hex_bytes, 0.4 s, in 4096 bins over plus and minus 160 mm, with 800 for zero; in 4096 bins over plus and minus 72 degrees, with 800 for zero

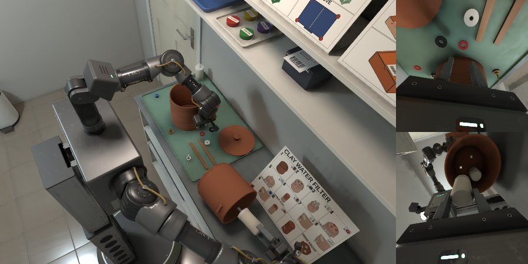R 253 1151 349, -60 8 79, 4 100 -6, 51. L 33 1233 930, -11 96 25, -92 0 -40, 39. Base. Camera 1317, 1 81 58, 100 -1 0

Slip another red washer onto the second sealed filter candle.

88B7F295A807823806A0C88F7ED9EF800800800A55800800800
